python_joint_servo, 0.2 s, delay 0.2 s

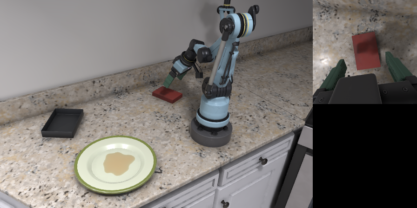R joints 63 -17 131 19 68 -41, 191 -235 97, 44 -20 -88, -43 -90 -1, 94. Camera 16 906 682, 18 -83 -53, -97 -22 1
arm.servo_j([1.099, -0.299, 2.289, 0.328, 1.181, -0.719])
arm.gripper.move(0.094)

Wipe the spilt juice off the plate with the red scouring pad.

arm.servo_j([1.061, -0.058, 2.545, 0.312, 1.169, -0.684])
